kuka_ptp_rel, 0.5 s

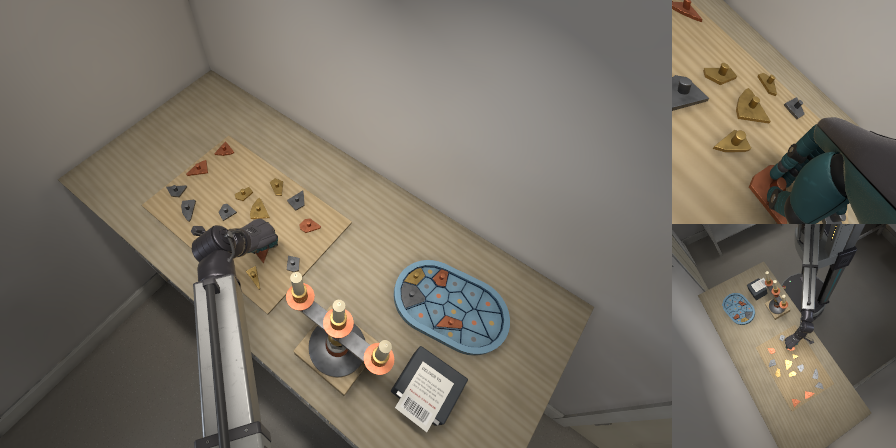R joints -65 82 245 -33 -61 63, 461 692 33, 0 0 -100, 98 22 1, 6, tips 15 35 122, 23 56 121, 6 57 123, -8 30 74, -18 31 66. Torso joints 695. Base. Camera 307 217 971, 32 37 -87, 76 -65 1

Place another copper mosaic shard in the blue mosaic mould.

PTP_REL {A1 0.43, A2 3.56, A3 -4.4, A4 1.57, A5 -2.82, A6 -2.61}
GRIP(0.0)
